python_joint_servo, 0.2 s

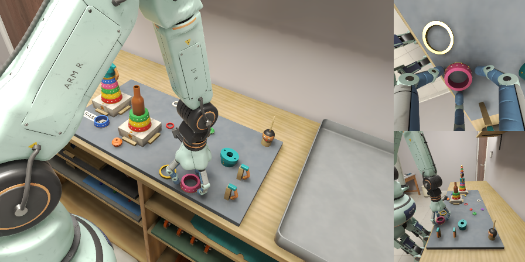R joints 18 28 130 9 15 28, 335 -118 41, 0 0 -100, 58 -81 0, 68, tips 0 -42 146, 36 21 146, -36 21 146. Torso joints 286. Base. Camera -107 -354 678, 66 35 -67, 52 -85 7
arm.servo_j([0.319, 0.497, 2.261, 0.153, 0.263, 0.482])
arm.gripper.move(0.068)
arm.move_thumb(0.000, -0.042, 0.146)
arm.move_index(0.036, 0.021, 0.146)
arm.move_middle(-0.036, 0.021, 0.146)
torso.move(0.286)
base.move(0.000, 0.000, 0.000)

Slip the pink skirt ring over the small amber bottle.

arm.servo_j([0.318, 0.508, 2.262, 0.160, 0.250, 0.476])
arm.gripper.move(0.069)
